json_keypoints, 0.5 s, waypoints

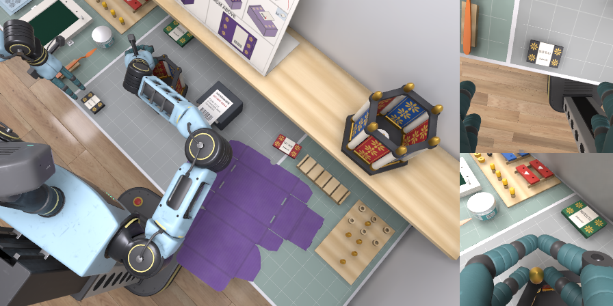R 542 180 174, 54 54 -64, 71 -71 0, 0, tips 19 -5 131, 19 8 131, -19 14 131, -19 -14 131. L 326 323 189, 0 0 -100, 0 -100 0, 112, tips 19 66 131, 19 -66 131, -19 -66 131, -19 66 131. Base. Camera 173 -390 1154, 24 15 -96, 54 -84 0
{"right": {"points": [477.2, 115.0, 250.8, 535.3, 186.9, 173.7, 549.5, 172.8, 173.8], "thumb": [18.7, -5.0, 130.5], "index": [18.6, 8.0, 130.5], "middle": [-18.6, 14.1, 130.9], "ring": [-18.6, -13.9, 130.8]}, "left": {"points": [326.5, 323.1, 309.4, 326.3, 257.1, 189.5, 326.2, 388.8, 189.3], "thumb": [18.6, 66.1, 131.1], "index": [18.6, -66.1, 131.0], "middle": [-18.6, -66.1, 131.0], "ring": [-18.6, 66.1, 131.0]}, "base": [0.0, 0.0, 0.000]}

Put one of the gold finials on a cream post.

{"right": {"points": [476.6, 115.0, 245.1, 534.7, 186.9, 168.0, 548.9, 172.8, 168.0], "thumb": [18.7, -2.6, 128.9], "index": [18.6, 4.9, 128.5], "middle": [-18.6, 8.7, 129.2], "ring": [-18.6, -8.7, 129.2]}, "left": {"points": [326.3, 322.8, 309.5, 326.2, 256.9, 189.5, 326.1, 388.6, 189.5]}, "base": [0.1, 0.2, 0.000]}
